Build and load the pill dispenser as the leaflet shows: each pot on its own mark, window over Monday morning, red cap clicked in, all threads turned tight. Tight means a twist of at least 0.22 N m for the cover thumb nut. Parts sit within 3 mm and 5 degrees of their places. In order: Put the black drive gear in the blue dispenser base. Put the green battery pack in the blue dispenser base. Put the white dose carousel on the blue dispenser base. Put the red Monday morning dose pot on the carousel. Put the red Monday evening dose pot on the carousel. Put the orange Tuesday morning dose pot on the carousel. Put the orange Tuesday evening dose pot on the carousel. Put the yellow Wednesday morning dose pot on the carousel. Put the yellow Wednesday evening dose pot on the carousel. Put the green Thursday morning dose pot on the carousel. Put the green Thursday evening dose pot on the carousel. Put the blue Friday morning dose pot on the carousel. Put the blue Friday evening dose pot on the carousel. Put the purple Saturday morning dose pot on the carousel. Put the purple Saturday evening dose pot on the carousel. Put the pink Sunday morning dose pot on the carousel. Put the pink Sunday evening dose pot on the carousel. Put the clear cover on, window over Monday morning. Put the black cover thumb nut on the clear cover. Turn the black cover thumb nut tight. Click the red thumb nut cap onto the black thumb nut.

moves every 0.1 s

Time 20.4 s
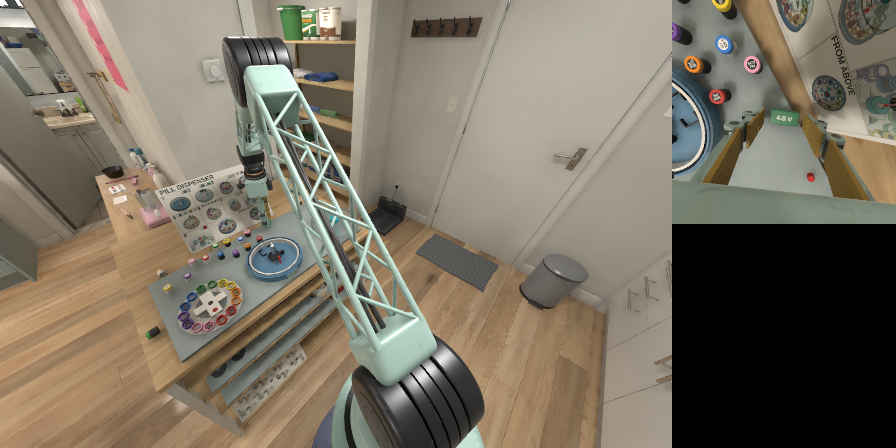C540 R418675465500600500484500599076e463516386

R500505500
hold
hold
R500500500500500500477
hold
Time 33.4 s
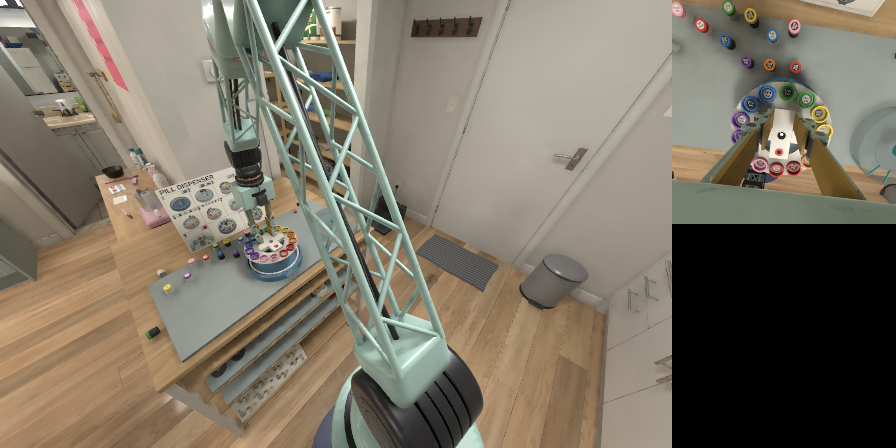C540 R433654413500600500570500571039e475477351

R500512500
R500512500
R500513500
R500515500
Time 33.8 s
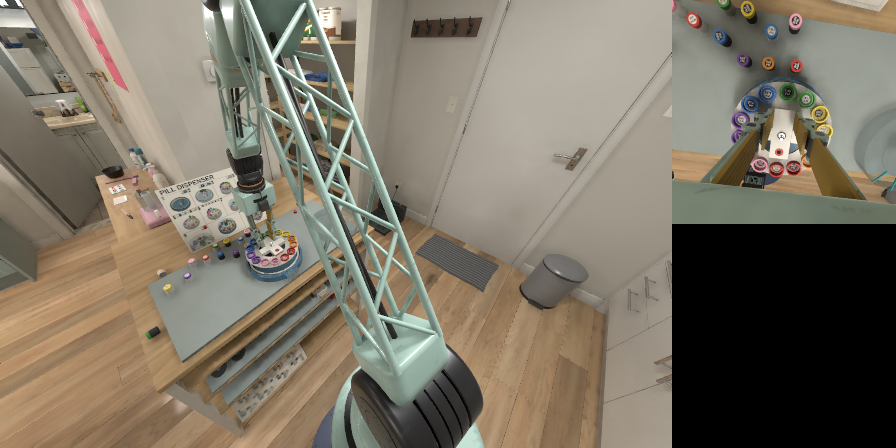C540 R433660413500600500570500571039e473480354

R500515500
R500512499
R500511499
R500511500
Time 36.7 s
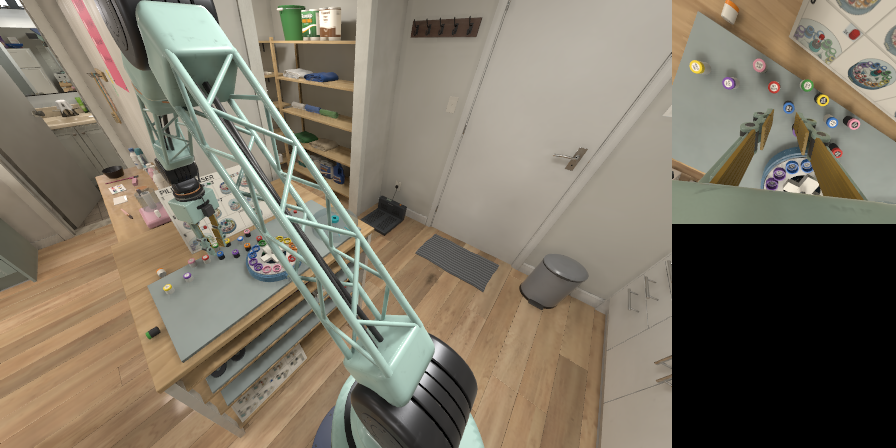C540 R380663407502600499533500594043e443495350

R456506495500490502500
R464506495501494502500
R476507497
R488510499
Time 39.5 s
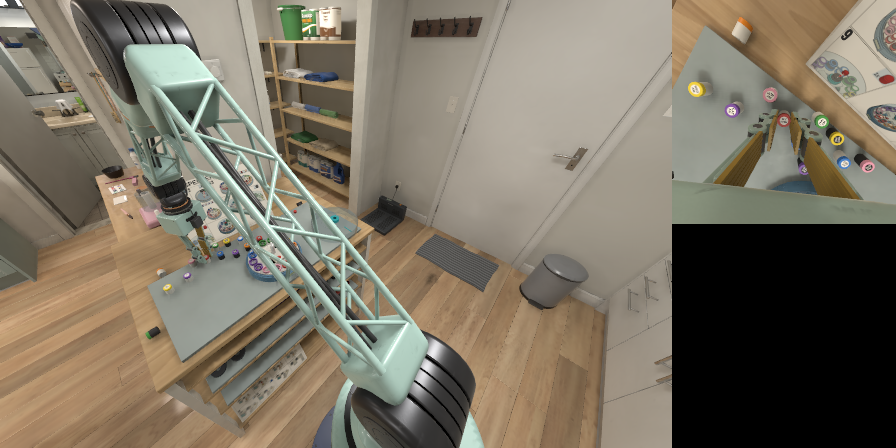C540 R368674405500600500526500597025e432506351

R514472498
R527467496
R541471494
R550478493
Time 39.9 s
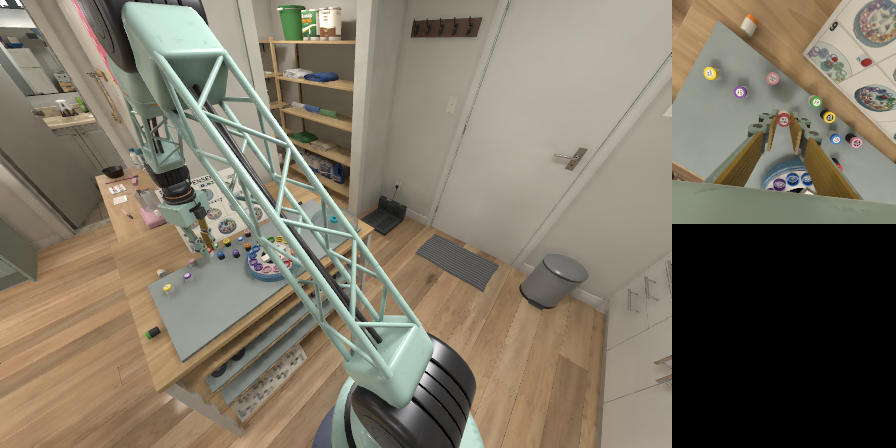C540 R378662403499600501526499597025e442494347

R555487493
R558490492
R557495492
R558496492
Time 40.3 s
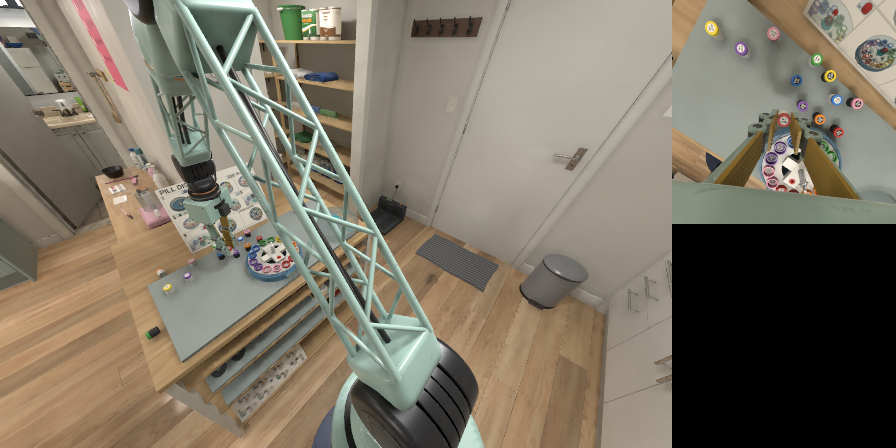C540 R401657400498600501526500597025e456482345

R557498492
R558499492
R557500492
R557500492
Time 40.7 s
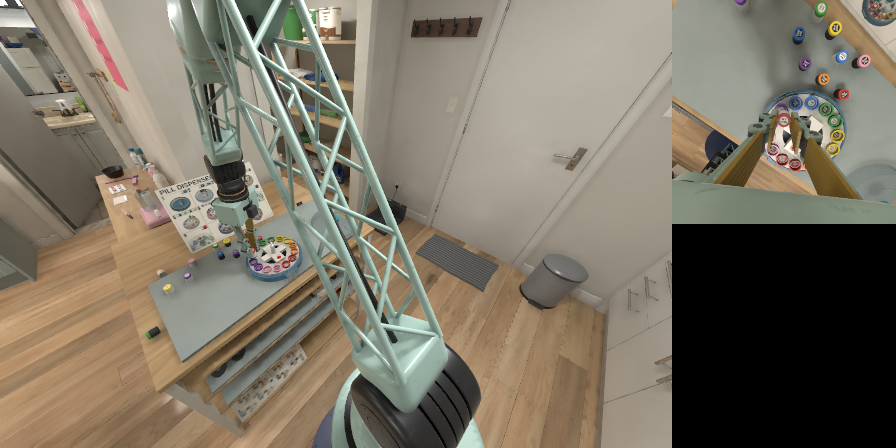C540 R425656396498600501526500597025e470475344

R557501492
R555502493
R548504493
R538506495
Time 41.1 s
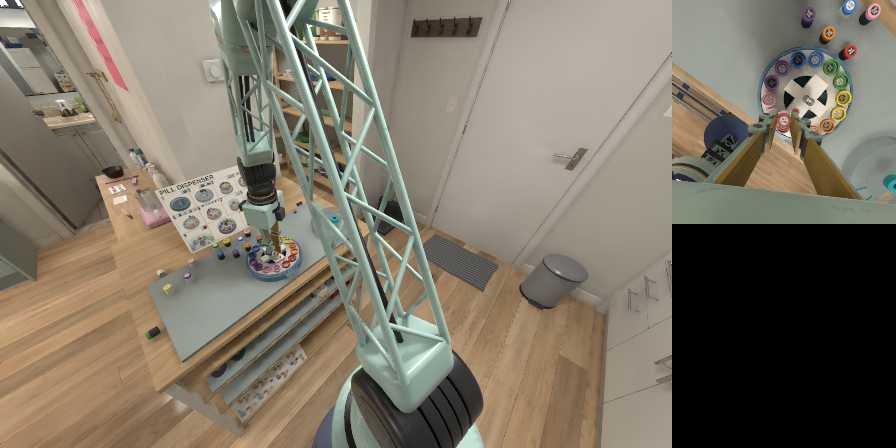C540 R448657393498600500526500597025e482470344

R524509497
R511510499
R503507499
hold
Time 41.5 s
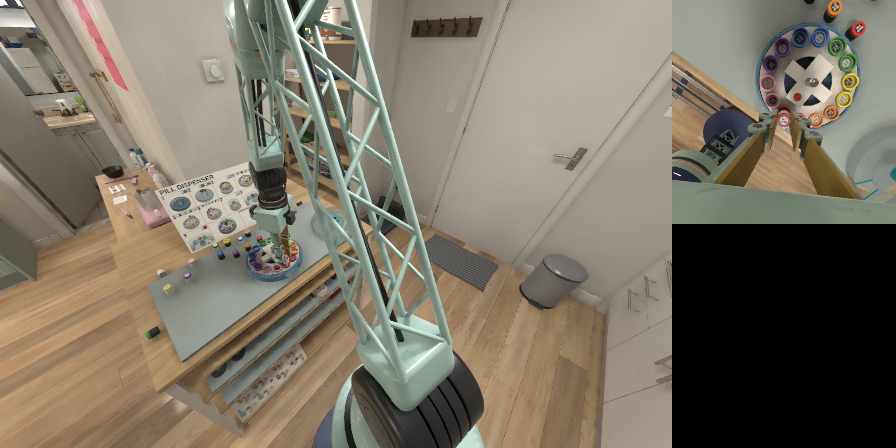C540 R455660392500600500526500597025e483471347

hold
hold
hold
R500504500
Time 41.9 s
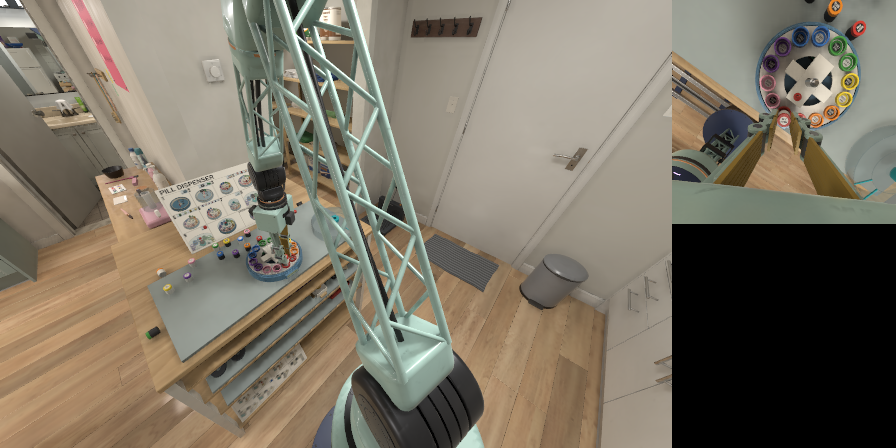C540 R455660392500600500526500597025e483471347

R499507500
R499508500
R500507500
R500507500
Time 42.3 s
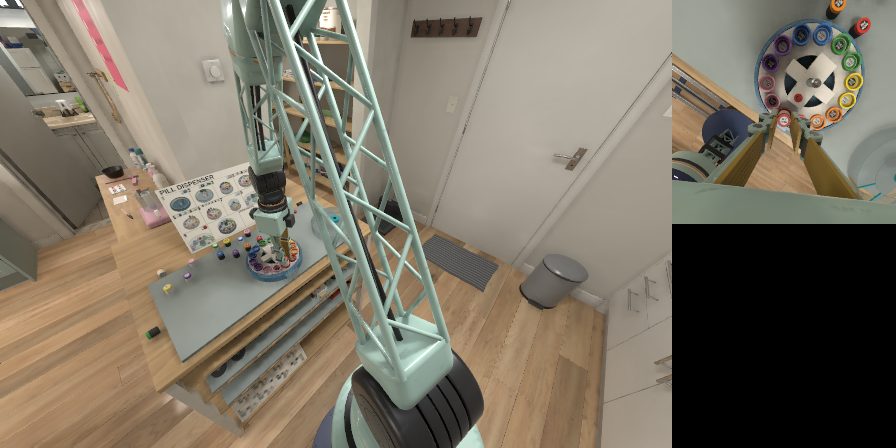C540 R454664392500600500526500597025e481472349

R500507500
R500504500
R500502500500500500511
R500501500
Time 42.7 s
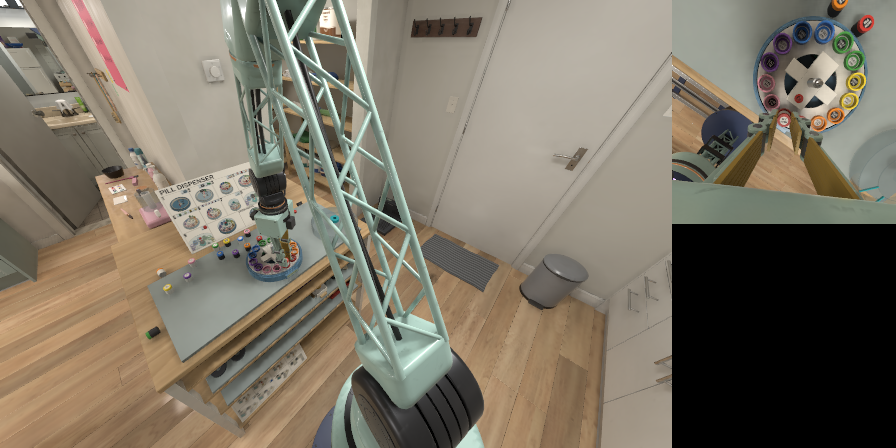C540 R454665392500600500526500597029e480474350

hold
hold
R500499500
R500493500
R500485501500500500506
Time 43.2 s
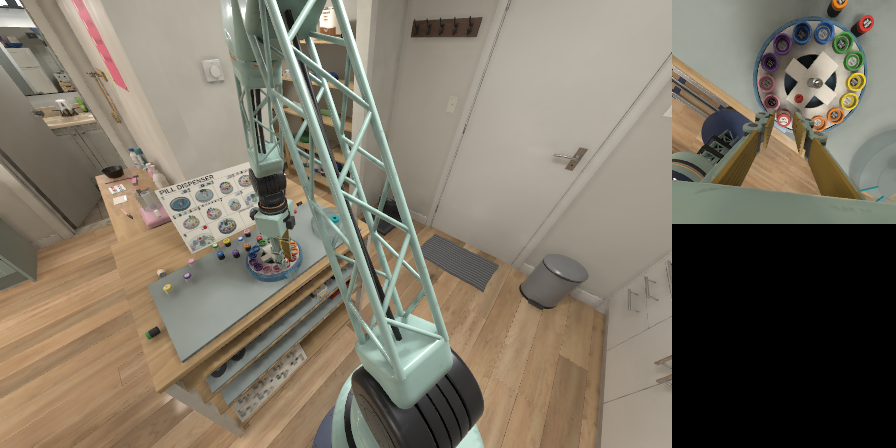C540 R454665392500600500526500597036e481473349

R496474504500502500500
R490467510500505500500
R481469521500510500500
R472477531500513500500
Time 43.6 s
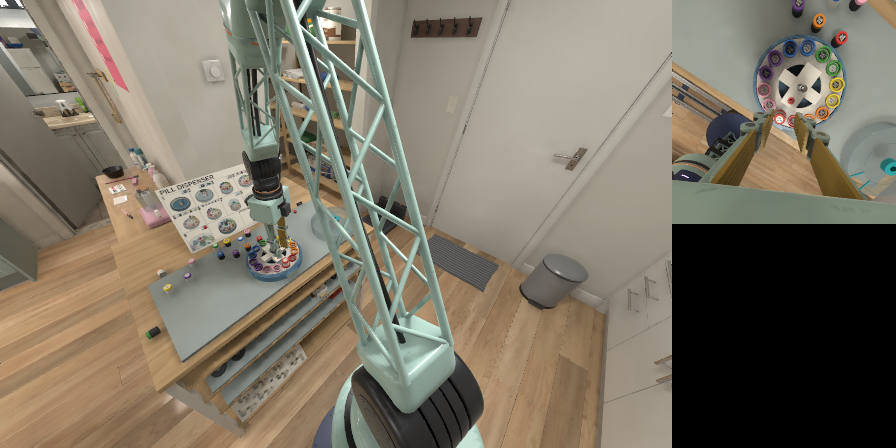C540 R450652397500600500533500594042e484468343

R466488537499515500500
R464495538500515500500
R463502540501515500500
R462507540501515501500
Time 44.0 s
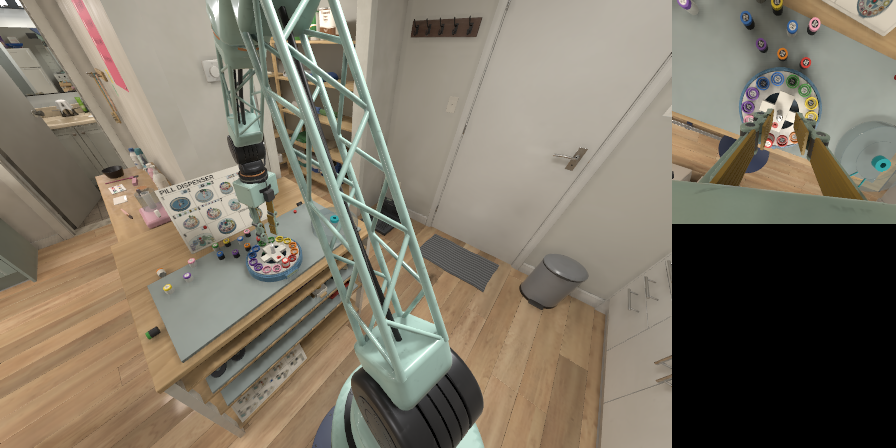C540 R436649412501600499553500585042e478474349

R464510539501515501500
R466514538501515501500
R467522535502514501500
R472528530502513502500
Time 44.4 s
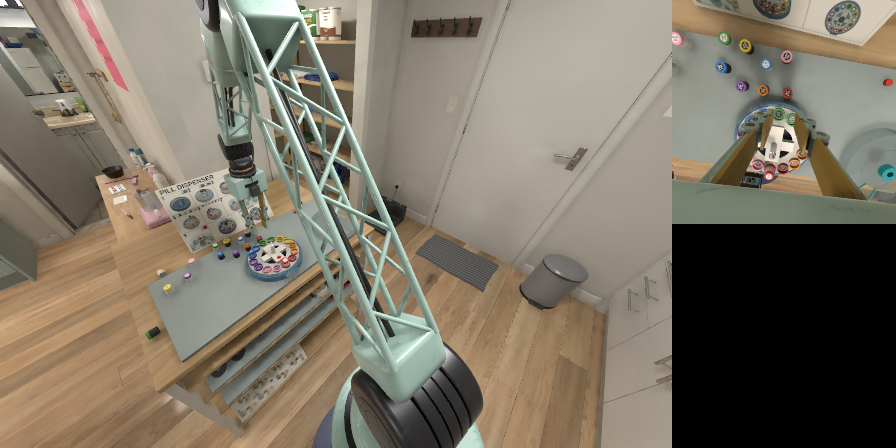C540 R422654428502600498570500571042e468487361

R480531520502509502500
R489529511502505502500
R495522504
R499514501
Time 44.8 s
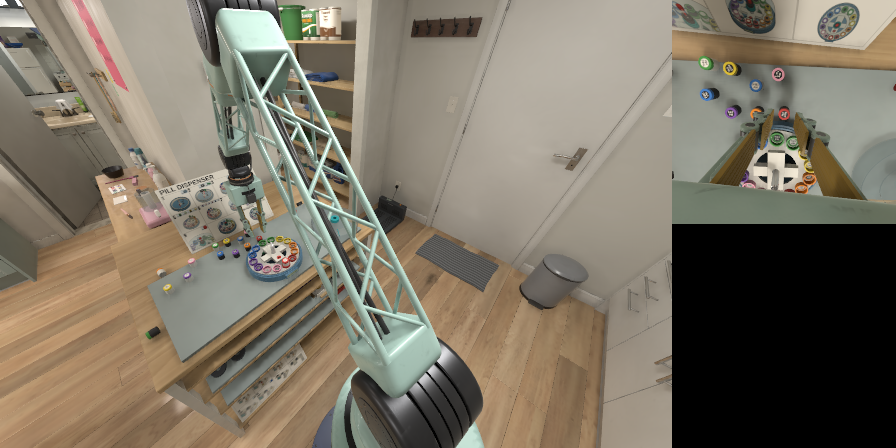C540 R416666434501600498576501564042e462496368

R500507500
hold
R500501500
hold
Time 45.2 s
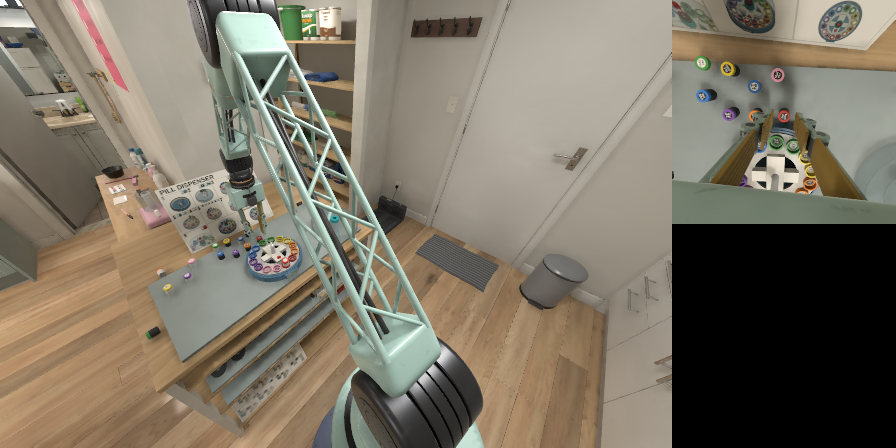C540 R416667434500600500576500565042e462497368

hold
hold
R500506500
R500513500
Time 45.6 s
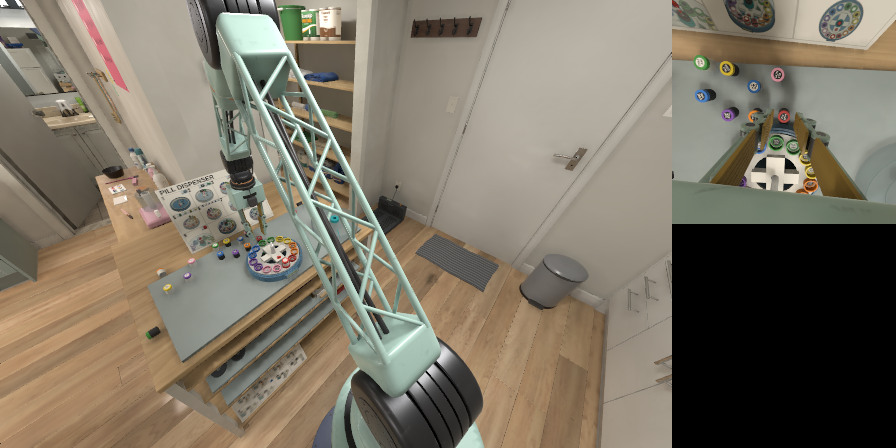C540 R416669434500600500576500565042e462497369

R500516500
R500513500
R500509500
R500506500
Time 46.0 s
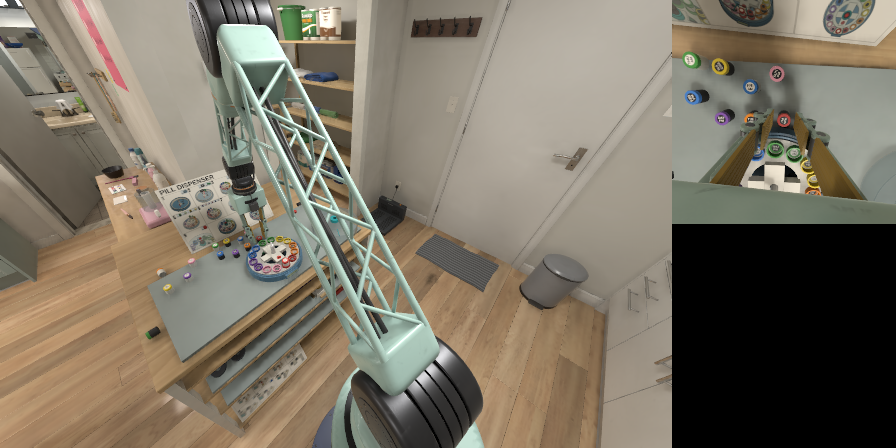C540 R416674434500600500576501565042e460500371

hold
R500501500
R500501500500500500479
hold
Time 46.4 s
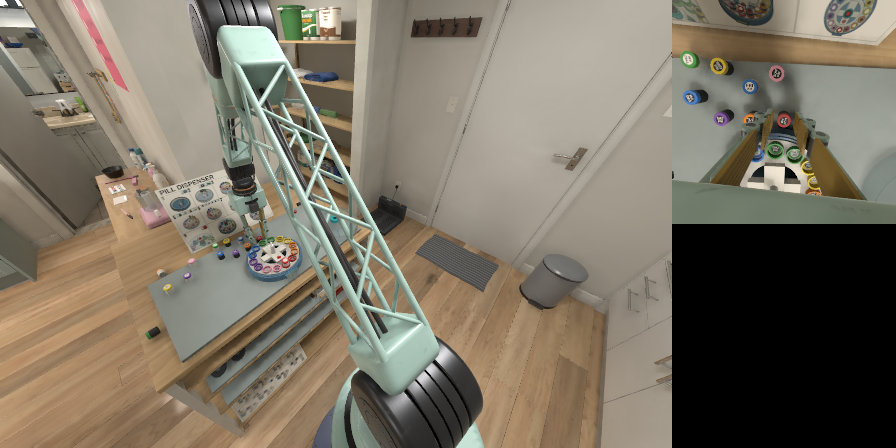C540 R416675434500600500576500565036e460501371

hold
hold
hold
hold
R500500500500500500495
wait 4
R500494500
R501485500500501500500
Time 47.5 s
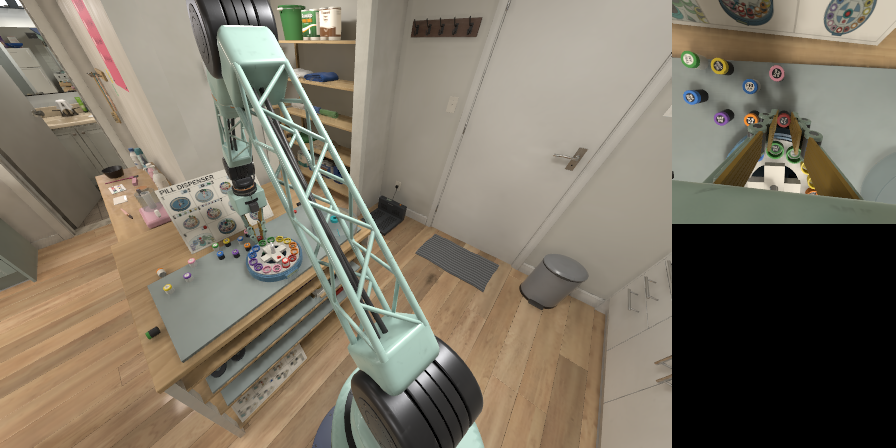C540 R416674434500600500576500565025e461500371

R503471498500504500500
R505461495500507500500
R511457491500512499500
R518460486499516499500
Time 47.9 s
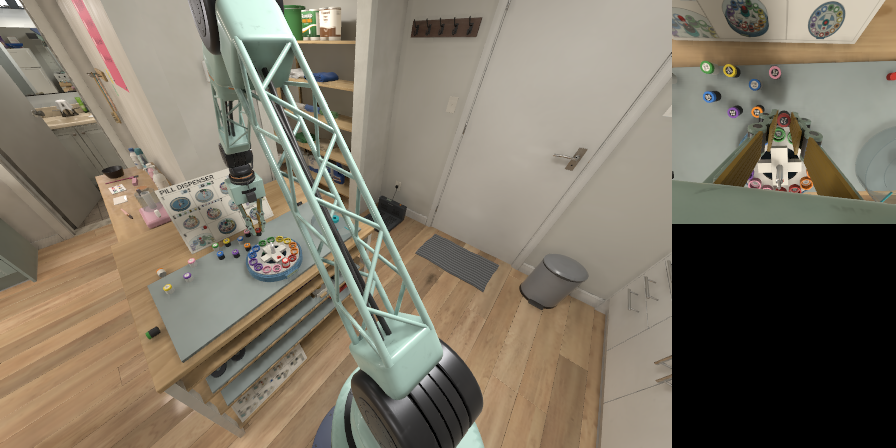C540 R419659432499600501583500556025e466490364

R525467481499517499500
R530473477498518499500
R534482474498518499500
R536488473498518499500
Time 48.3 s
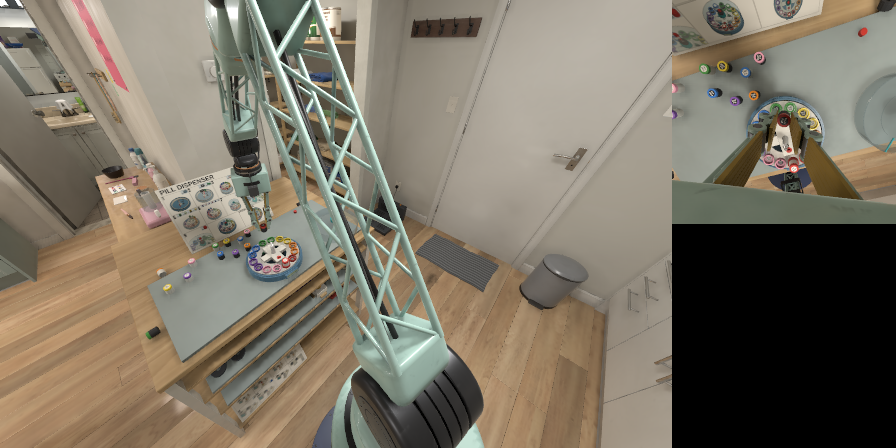C540 R430647423499600501595501533025e476478353

R538493471498518499500
R537496471498518499500
R538502472498518498500
R538506472498518498500
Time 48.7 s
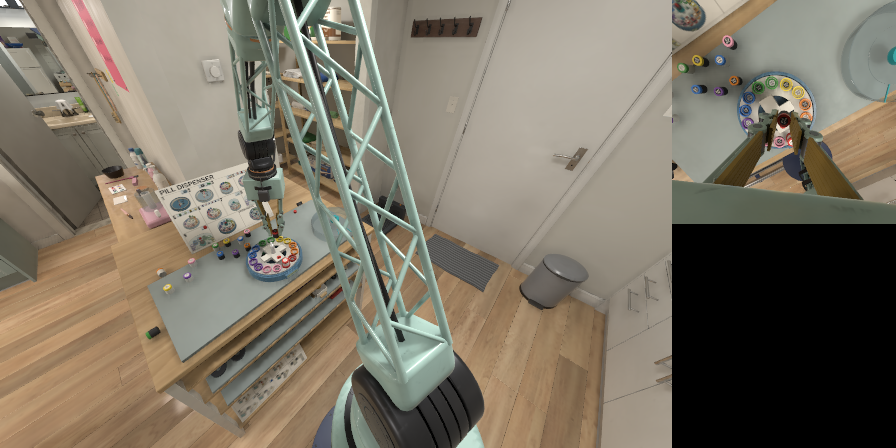C540 R446646411499600501600501506025e485469346

R534515474499517499500
R530522477499516499500
R521527484499511498500
R511526491499506498500
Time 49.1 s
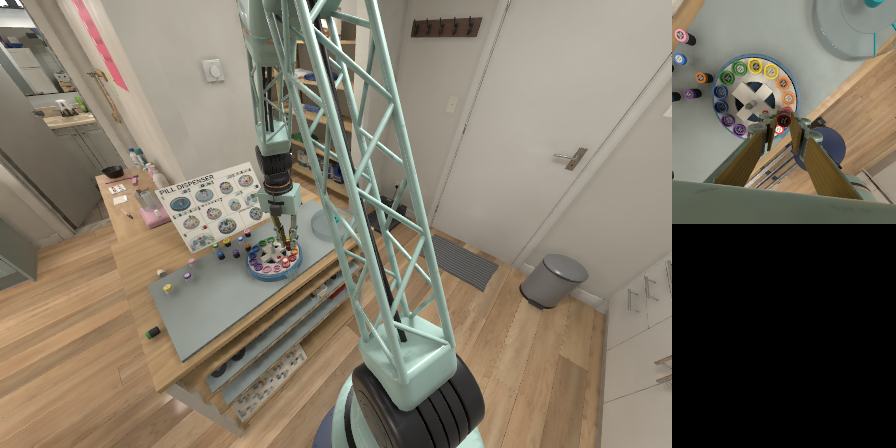C540 R458654401499600501599501484025e489469347

R504520496
R501513499
R500506500500501500500
hold
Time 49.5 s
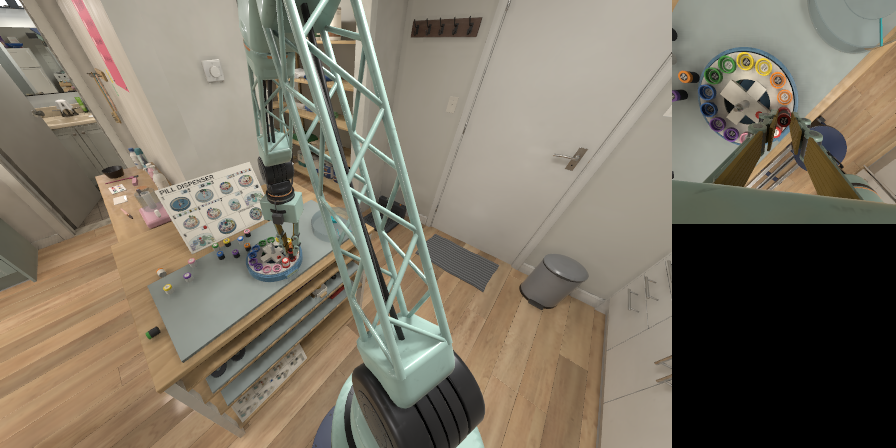C540 R460660400500600500598500482025e486472351

hold
hold
R500503499
R500507499
